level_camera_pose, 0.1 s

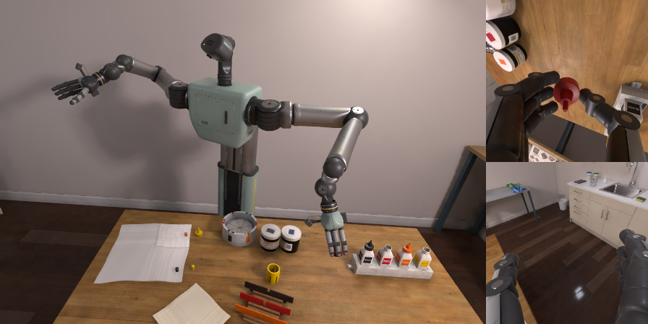R -740 398 1217, -62 34 -71, -76 -3 65, 126, tips 0 -75 145, 23 74 147, 0 74 147, -23 74 147. L 383 782 772, 24 87 -44, 19 40 90, 31, tips 0 24 145, 23 -18 146, 0 -24 147, -23 -19 146. Base. Camera 1007, 2 49 87, 100 -5 0
R315600554438534429424497565126t500500500i500500500m500500500r500500500 L596695443524587456519540590031t500500500i500500500m500500500r500500500 B500500500

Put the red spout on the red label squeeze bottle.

R315599554438534429424497565126 L609695447527588461507539592016t500495499i500501500m500506499
